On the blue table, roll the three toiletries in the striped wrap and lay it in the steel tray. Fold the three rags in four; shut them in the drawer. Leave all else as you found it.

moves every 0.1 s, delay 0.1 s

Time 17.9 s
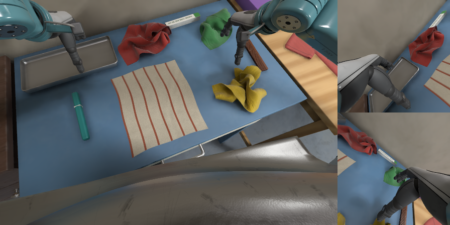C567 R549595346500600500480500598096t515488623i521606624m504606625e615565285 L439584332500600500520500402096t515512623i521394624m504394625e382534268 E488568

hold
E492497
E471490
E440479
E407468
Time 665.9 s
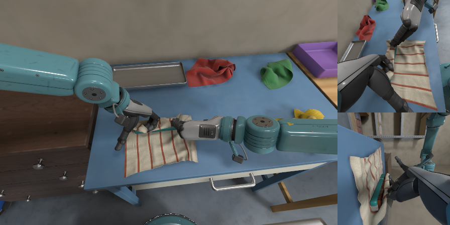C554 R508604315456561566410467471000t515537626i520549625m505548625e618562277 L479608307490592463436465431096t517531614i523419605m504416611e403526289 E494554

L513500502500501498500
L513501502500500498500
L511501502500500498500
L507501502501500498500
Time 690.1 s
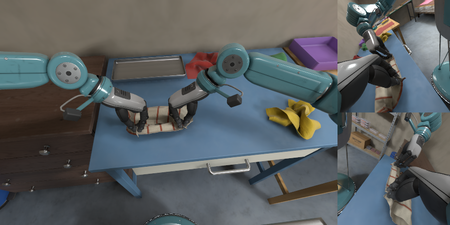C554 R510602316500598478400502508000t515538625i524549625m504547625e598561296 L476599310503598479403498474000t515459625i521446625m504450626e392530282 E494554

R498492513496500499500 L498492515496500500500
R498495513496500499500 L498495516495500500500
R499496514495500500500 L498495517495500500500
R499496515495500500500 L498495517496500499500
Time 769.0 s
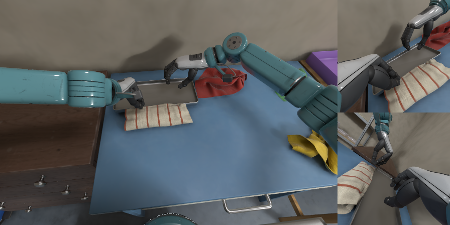C554 R506601358458591498409459509033t515523625i521571625m504571626e587567299 L477601333531595502508500400000t514461624i522452625m504450625e396537286 E494554

R501500510506483501500
R501500510506484501500
R501500510507484501500
R501501510506486501500
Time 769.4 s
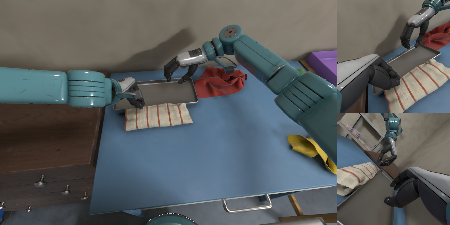C554 R507601361457590497411457483033t515523625i521571625m504571626e574564304 L477601333531595502508500400000t514461624i522452625m504450625e396537286 E494554

R500501506505489501500 Li500498500
R501500501503494500500e463478507 Li500498500
hold
hold
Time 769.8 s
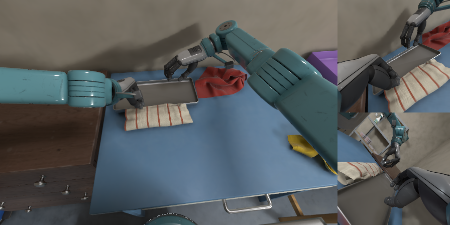C554 R507601363456590496416457468033t515523625i521571625m504571626e555553309 L477601333531595502508500400000t514461624i521452625m504450625e396537286 E494554

hold
Lt500496498
R500500500500500500500
R500500501t500506500i500497500m500496500e504502500 L500500501
R500501500499503500500t500507500i500495500m500495500e525515498 L501500504502501500500
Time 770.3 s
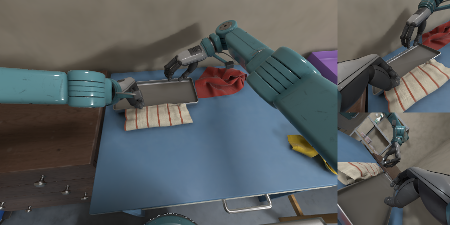C554 R507601363456590496415457468033t515523625i521571625m504571626e555553309 L477601333531595502508500400000t514461624i521452625m504450625e396537286 E494554

R501501494497506499500t500507500m500494500 L502500508504503501500
R503499485495510500500t500506500i500495500m500494500 L503499513506504501500
R503498479493513500500t500506500i500495500m500494500 L503500517508505501500
R502497477493515500500t500506500i500495500m500494500 L503500520509506501500
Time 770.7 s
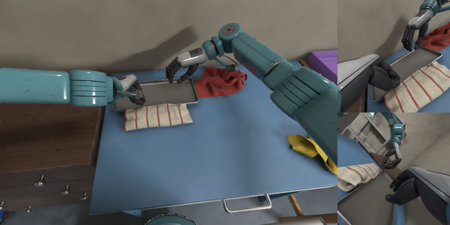C554 R507601359457590496412457480017t515532625i521565625m504563626e571562306 L477601337530595507503507400000t514461624i521452625m504450625e396537286 E494554

R501497476493516500500t500506500i500495500m500494500 L504499522509507502500
R500498475492516500500t500506500i500495500m500494500 L504500523510507502500
R499500474492516500500t500506500i500495500m500494500 L505503523511507501500e505508503
R495502474492516499500t500505499i500495500m500494499 L505507524511507501500e507510504
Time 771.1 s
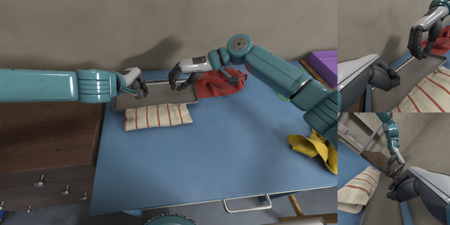C554 R508600350457590496410457506003t515539625i521559626m504556626e590568297 L479601347529594518493521402000t514461624i521452625m504450625e398540287 E494554

R492504473492515499500i500495500e522504484 L506510525511508501500e508514504
R490505473492515499500i500494500 L507512525512508501500e509518503
R489506474492516499500t500502499i500498499 L507512525512508501500e510520503
R490504478494513500500t501508497i500495497m500497499 L507512522510507501500
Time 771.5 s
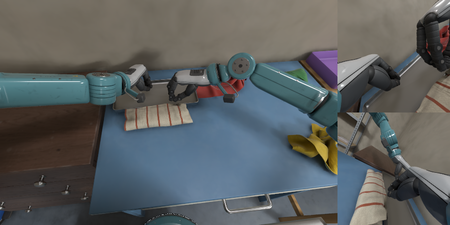C554 R505602338458591496413461531000t515542624i521553626m504551625e600570290 L482605358530591530481536409000t514461624i521452625m504450625e402545289 E494554

R492505484496508500500t501513495i500493496m500496498 L505513517506504501500
R494507491497504500500t500504499i500498499m500499500 L504512512503502500500t500497499
R495508495 L503511508
R496507497 L503510505501500500500
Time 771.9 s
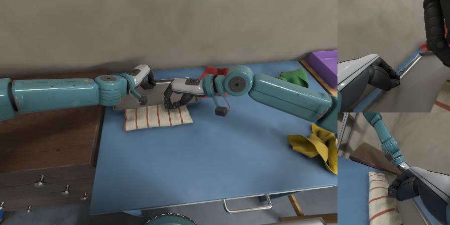C554 R501604332458591496417463542000t515544624i522553625m504550625e603569288 L484610365531588535476543413000t514461624i521452625m504450625e406552290 E494554

R497505499 L502508504
R499503500
L501501501
hold
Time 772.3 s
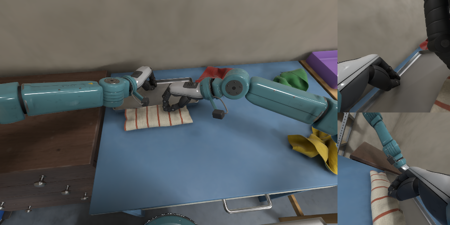C554 R500606332458591496417463542000t515544624i521554625m504550625e602570288 L485613367531588535476543413000t514461624i521452625m504451625e408555290 E494554

L500500500
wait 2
R500501500
R500502500
R500503500 Lt500496499
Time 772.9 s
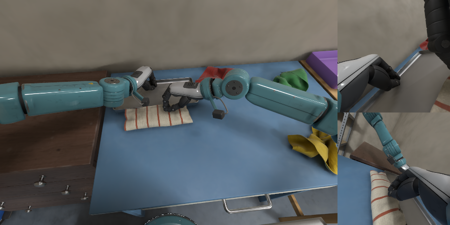C554 R500607332458591496417463542000t515544624i521554625m504550625e602570288 L485613367531588535476543413000t514461624i521452625m504451625e408555290 E494554

hold
R499502500
R499503499
R500503499
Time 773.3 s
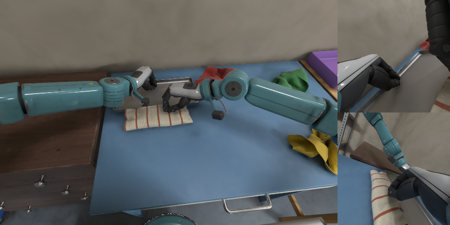C554 R500608332458591496417463542000t515544624i521554625m504550625e602571288 L485613367531588535476543413000t514461624i521452625m504450625e408555290 E494554

R500502500500501500500t501510497i499494498m501497499
R500503500t502515494i499490496m501495497
R500503499
R500503499m500496498
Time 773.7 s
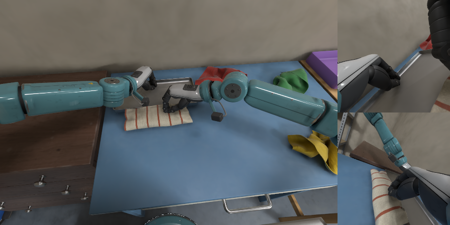C554 R500609332458591496418463543000t515546623i521554625m505549624e602571288 L485613367531588535476543413000t514461624i521452625m504450625e408555290 E494554

R500504500
R501505500
R501500500
hold
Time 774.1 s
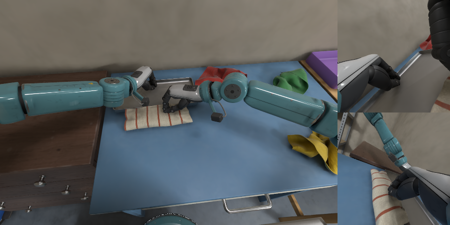C554 R500609332457590497418463543000t515546623i521554625m504549624e602571288 L485613367531588535476543413000t514461624i521452625m504450625e408555290 E494554

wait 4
R500501500t501508497i499493497m500498499
R500502500t501510496i499492497 Li500498500
Rt502512495i499490496m500497498 Lt501496499
hold
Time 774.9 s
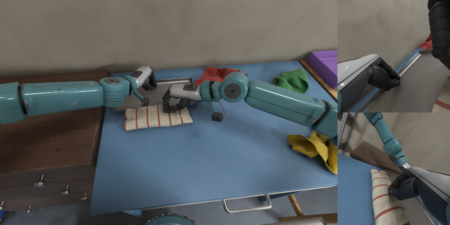C554 R500609332458591496418463543000t515546623i521554625m504549624e602571287 L485613367531588535476543413000t514461624i521452625m504450625e408555290 E494554

hold
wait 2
L500500501
L500500503
L500500504i501498500
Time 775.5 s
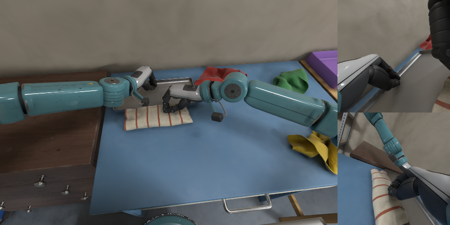C554 R500609332458591496418463543000t515546623i522554625m504549624e602571287 L485613367531588535476543413000t514461624i521452625m504450625e408555290 E494554

L499500505i501498500
L499500506
L499500506i500498500
L500501506i500498500
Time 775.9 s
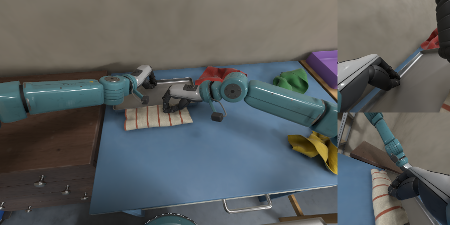C554 R500609332458591496418463543000t515546623i522554625m504549624e602571287 L485613369531588535476543413000t514461624i522452625m504450625e409555291 E494554

L500501505i500498500
L500501505
L499501506
L499501506
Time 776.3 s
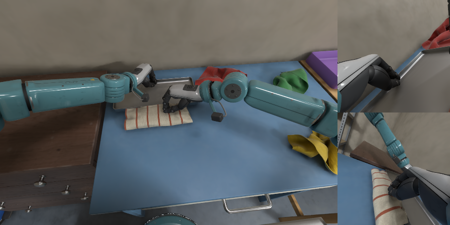C554 R500609332458591496418463543000t515546623i522554625m504549624e602571288 L485613371531588535476543413000t514461624i521452625m504451624e410555291 E494554

L499501507
L499501506
L499501506
L499501507
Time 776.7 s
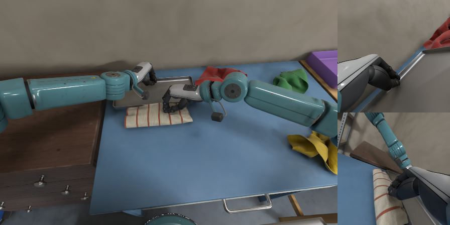C554 R500609332458591496418463543000t515547623i522554625m504549624e602571288 L485613373531588535476543413000t514461624i521452625m505452624e412555292 E494554

L499501507
R500500500500500500500 L500501499
hold
Lt500497499
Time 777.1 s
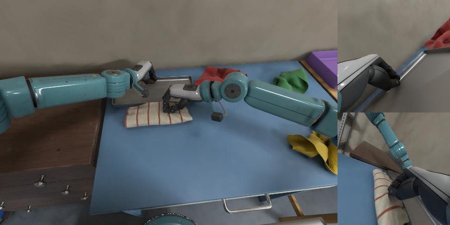C554 R500609332458591497418463543000t515547623i522554625m504550624e602571287 L484613375531588535476543413000t514461624i521452625m505452624e413555292 E494554

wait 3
Rt501508497i499492497m501498499 L500500500
R501499502500500501500t501503499i499496498m500499500
R502497503500499501500
R502496503500499502500m500499500
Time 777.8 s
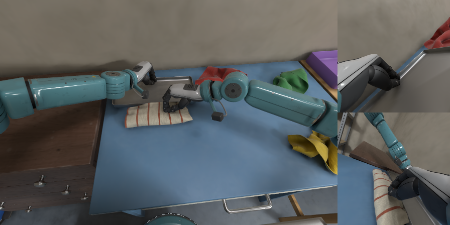C554 R501608332457590496418463543000t515546623i522554625m504549624e602571287 L484613374531588535476543413000t514461624i521452625m504451624e412555292 E494554

R502495503500499502500
R503495503500499502500t501506498i499494498
R503495504500499502500t501508497i499493498m500498499
R502496504500499502500t501509497i499492498
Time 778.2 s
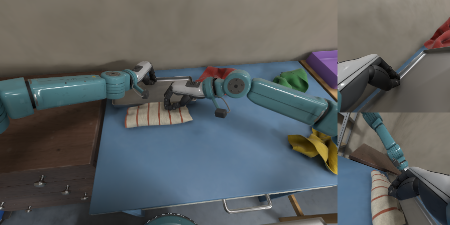C554 R502606334455589496418460541000t515546623i521554625m504549625e603571287 L484613374531588535476543413000t514461624i521452625m504451624e412555292 E494554

R502497504501499502500t501511496i499491497m500497499 Lt500496499
R502497504501499502500t502512495i499490496m501497498
R503496504500499502500t501510496i500491496
R503496504500499503500t500501499i500497499m500501500
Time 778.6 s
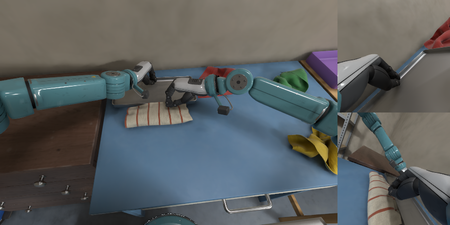C554 R502605335452588496419458540000t515546623i521554625m504549624e603572287 L484613374531588535476543413000t514461624i521452625m504451624e412555292 E494554

R502497503501499503500t500500499i500498500
R502497503501499502500t500500499
R502497504501498502500i500498499
R502498506501498503500
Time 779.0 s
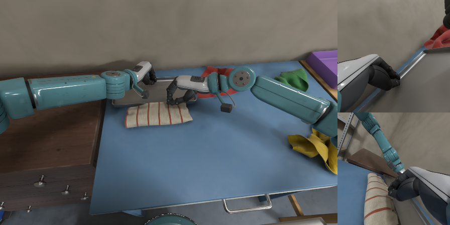C554 R503603337449586496420454538000t515544623i521554626m504550624e603572286 L484613374531588535476543413000t514461624i521452625m504451624e412555292 E494554

R502500506501498503500
R503500505501498503500
R503500505502498503500
R503500506502498503500e497502500
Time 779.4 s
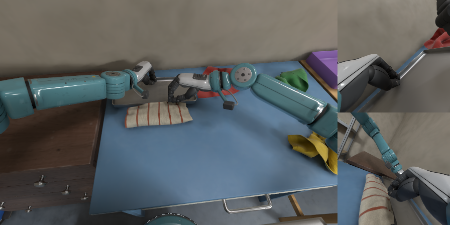C554 R504603339445584495421450535000t515544623i522554625m504550624e602575286 L484613374531588535476543413000t514461624i521452625m504451624e412555292 E494554

R502501506502498503500e497502501
R502500505502498503500
R502501505501497503500
R502500506501497503500
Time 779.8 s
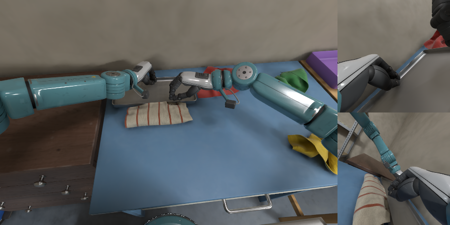C554 R505602341442581496422446531000t515544623i522554625m504550624e600576286 L484613374531588535476543413000t514461624i521452625m504451624e412555292 E494554

R503501506502498503500
R503501505502498503500
R502501505502498503500
R502501506502498503500
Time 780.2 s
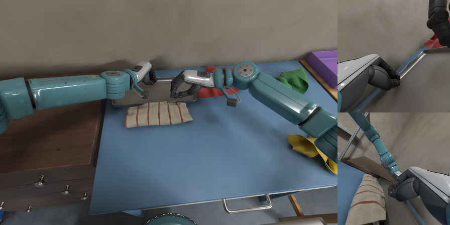C554 R506603344438579496423441526000t515544623i522554625m504550624e598578286 L484613374531588535476543413000t514461624i521452625m504451624e412555292 E494554

R502500506502498503500
R502500505501498503500
R503500506501498503500
R503501506502498502500t500502500
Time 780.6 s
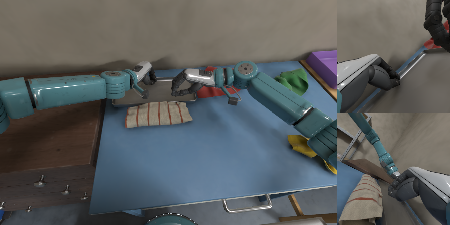C554 R507603346435576496426437523000t515544623i522554625m504550624e595580286 L484613374531588535476543413000t514461624i521452625m504451624e412555292 E494554

R502501505502498503500
R502501506502498503500
R502501506501497503500
R502500506502497503500
